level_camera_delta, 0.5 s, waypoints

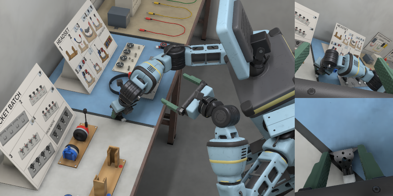R -88 1330 1422, -27 90 33, 78 0 62, 46. L 125 957 1148, -72 7 69, 63 -36 69, 110. Base. Camera 1350, 2 66 75, 100 -3 0

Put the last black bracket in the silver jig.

R500500500500501500454 L500500500 B500500500
